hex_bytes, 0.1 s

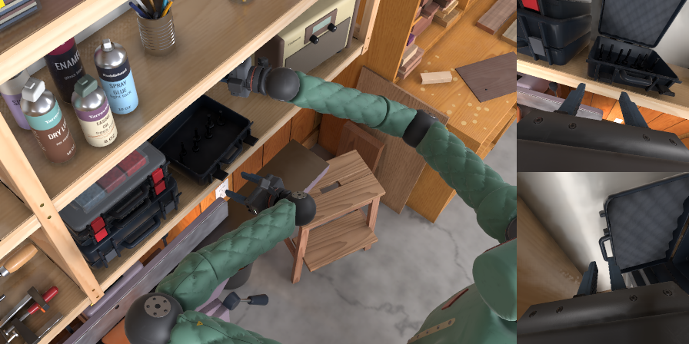R -114 1109 1030, -96 6 29, 5 100 -4, 20. L -28 1345 821, -77 34 54, 58 0 82, 62. Camera 2494, 2 84 54, 100 -2 0

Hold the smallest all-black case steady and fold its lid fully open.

81E8306F6800800800D087FE7D4739800800800705
